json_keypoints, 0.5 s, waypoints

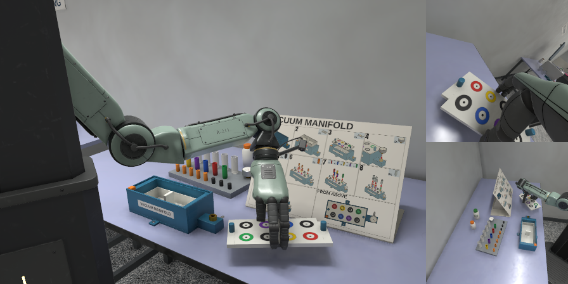R -60 -523 69, -2 1 -100, -88 47 2, 105, tips 20 -5 148, 31 119 150, 8 119 150, -13 51 67. Base. Camera -722 -107 545, 88 -35 -31, -39 -92 -6
{"arm": {"points": [-58.3, -524.0, 188.6, -4.9, -552.2, 67.5, -115.4, -493.7, 69.7], "thumb": [20.0, -5.1, 148.4], "index": [30.9, 118.9, 149.8], "middle": [8.0, 119.2, 149.5], "ring": [-13.5, 51.3, 67.3]}, "base": [0.0, 0.0, 0.000]}

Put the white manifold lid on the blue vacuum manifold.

{"arm": {"points": [9.2, -483.4, 214.6, 62.5, -480.0, 93.9, -47.2, -489.6, 95.4], "thumb": [20.2, 23.7, 150.2], "index": [30.0, 104.4, 151.9], "middle": [7.8, 105.0, 149.6], "ring": [-13.5, 50.9, 67.5]}, "base": [-0.1, 0.0, 0.000]}
